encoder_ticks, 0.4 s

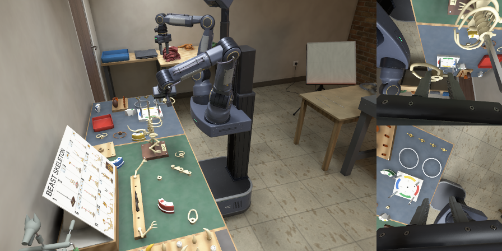R joints 45 -16 25 92 -12 96 41, 280 -369 394, 0 0 -100, -89 -45 0, 40. L joints 55 9 45 100 16 79 75, 384 214 297, -2 -67 -74, 100 -3 1, 31. Torso joints 486. Base. Camera 522 1422 849, -18 -84 -51, -97 24 -5
2561,1862,2333,3091,1911,3138,2510,40,2671,2147,2566,3186,2228,2947,2900,31,486,0,0,2048

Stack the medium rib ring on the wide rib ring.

2561,1862,2333,3091,1912,3138,2510,40,2568,2291,2593,2894,2125,3084,3069,0,487,0,0,2048
